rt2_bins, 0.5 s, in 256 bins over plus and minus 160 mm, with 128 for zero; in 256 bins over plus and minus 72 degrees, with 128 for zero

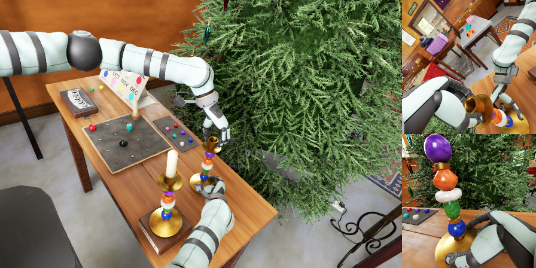R 579 -9 15, 2 80 -60, 100 -1 2, 38, tips 21 5 104, 19 75 106, 5 37 56. L 581 4 210, -1 1 -100, -32 95 1, 25, tips 14 -22 104, 20 -60 105, 5 -58 105. Base. Camera 172 -323 662, 56 52 -64, 76 -63 15

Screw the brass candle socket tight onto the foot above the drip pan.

0 128 128 128 128 128 128 182 128 128 128 128 128 128 128 128 128 128 127 128 127 128 101 152 128 134 129 128 124 128 128 123 129 128 128 128
